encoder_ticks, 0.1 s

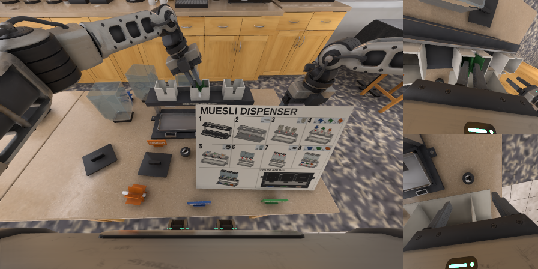R joints 109 57 -125 95 -80 71 32, 460 -330 931, 0 0 -100, 2 -100 0, 92. L joints 89 14 -91 53 -71 73 38, 581 20 982, 1 -41 -91, 2 -91 41, 12. Torso joints 429. Base. Head 0 54. Camera 113 0 1292, 58 0 -81, 0 -100 0
3292,2696,628,3125,1133,2856,2408,92,3064,2204,1015,2654,1239,2882,2478,12,429,0,0,2048,2048,2667

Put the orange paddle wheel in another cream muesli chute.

3292,2696,628,3125,1133,2856,2408,92,3081,2225,1018,2679,1243,2898,2495,12,429,0,0,2048,2048,2667
